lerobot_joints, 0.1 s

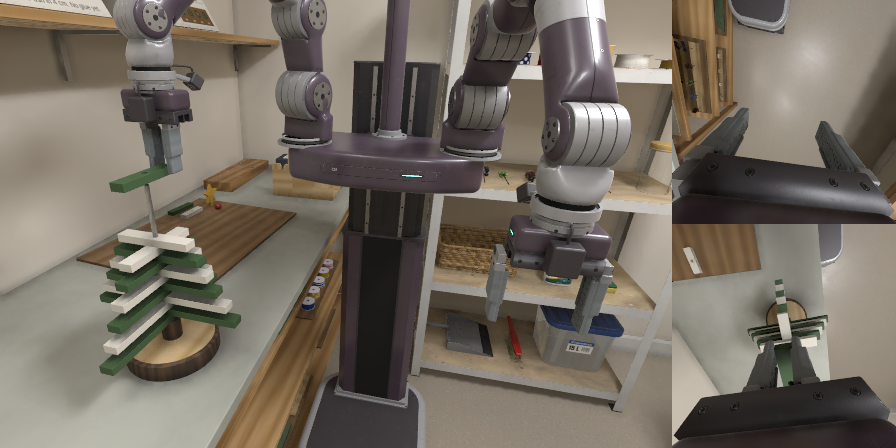R joints 26 4 26 100 0 49 -24, 377 -342 355, 0 0 -100, 4 100 0, 23. L joints 7 35 18 86 0 40 -7, 499 246 239, 0 0 -100, 0 100 0, 94. Torso joints 879. Base. Camera 953 82 531, -90 -19 -39, -22 98 2
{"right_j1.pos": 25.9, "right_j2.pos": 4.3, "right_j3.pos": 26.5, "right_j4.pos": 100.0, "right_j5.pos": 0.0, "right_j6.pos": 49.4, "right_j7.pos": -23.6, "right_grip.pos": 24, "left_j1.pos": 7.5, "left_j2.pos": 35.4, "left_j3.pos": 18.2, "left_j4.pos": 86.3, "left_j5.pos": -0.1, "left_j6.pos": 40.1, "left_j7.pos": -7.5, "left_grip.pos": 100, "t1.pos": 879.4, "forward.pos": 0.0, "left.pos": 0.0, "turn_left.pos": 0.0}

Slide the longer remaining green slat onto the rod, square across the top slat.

{"right_j1.pos": 26.0, "right_j2.pos": 4.8, "right_j3.pos": 27.0, "right_j4.pos": 100.1, "right_j5.pos": 0.0, "right_j6.pos": 48.1, "right_j7.pos": -23.6, "right_grip.pos": 0, "left_j1.pos": 7.5, "left_j2.pos": 35.5, "left_j3.pos": 18.2, "left_j4.pos": 86.2, "left_j5.pos": -0.1, "left_j6.pos": 40.1, "left_j7.pos": -7.4, "left_grip.pos": 100, "t1.pos": 879.4, "forward.pos": -0.2, "left.pos": 0.0, "turn_left.pos": 0.0}
